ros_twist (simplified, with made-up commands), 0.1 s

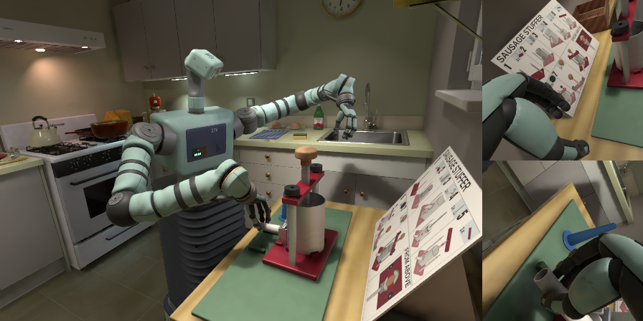R 485 -80 55, 22 7 -97, -30 96 0, 16, tips 13 23 104, 18 50 106, 3 51 105. L 509 301 261, -15 -31 -94, -91 42 0, 39, tips 13 -13 104, 18 -65 106, 4 -65 105. Base. Camera 976 -551 448, -74 61 -28, 65 76 -6

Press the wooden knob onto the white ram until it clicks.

right_twist: {linear: {x: -0.007, y: -0.003, z: -0.002}, angular: {x: 0.00, y: 0.00, z: 0.00}}
right_gripper: {position: 0.001}
right_thumb: {thumb_x: 0.000, thumb_y: 0.000, thumb_z: 0.000}
right_index: {index_x: 0.000, index_y: 0.000, index_z: 0.000}
right_middle: {middle_x: 0.000, middle_y: 0.000, middle_z: 0.000}
left_twist: {linear: {x: 0.000, y: 0.000, z: 0.000}, angular: {x: 0.00, y: 0.00, z: 0.00}}
left_gripper: {position: 0.040}
left_thumb: {thumb_x: 0.000, thumb_y: 0.000, thumb_z: 0.000}
left_index: {index_x: 0.000, index_y: 0.000, index_z: 0.000}
left_middle: {middle_x: 0.000, middle_y: 0.000, middle_z: 0.000}
cmd_vel: {linear: {x: 0.000, y: 0.000}, angular: {z: 0.00}}
